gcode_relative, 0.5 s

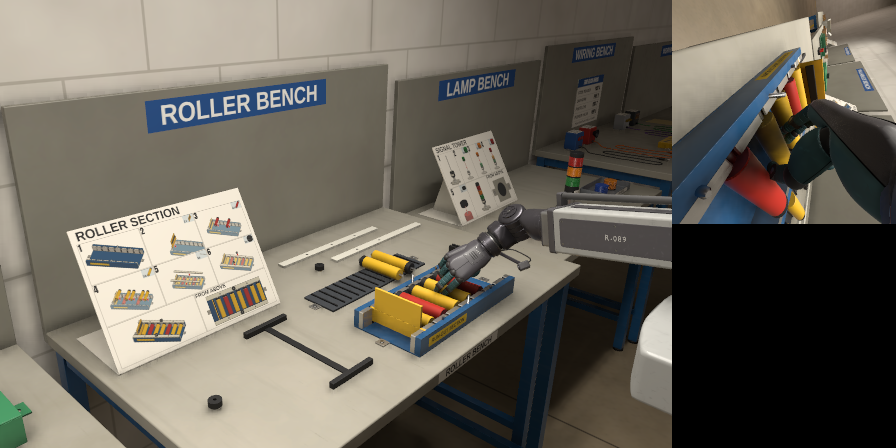R 614 1 47, 59 1 -81, -2 100 0, 39, tips 15 20 122, 24 75 124, 7 72 123, -8 29 68, -18 31 60. Base. Camera -115 1110 704, 66 -66 -35, -70 -71 1

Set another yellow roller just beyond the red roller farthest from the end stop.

G91 G1 X-0.6 Y-0.5 Z5.2 A0.0 B0.0 C0.0 S36.4
M100 (thumb) 0.0 1.4 -0.3
M100 (index) -1.0 -1.7 -0.8
M100 (ring) 0.1 0.9 3.0
M100 (little) -0.6 0.9 8.9
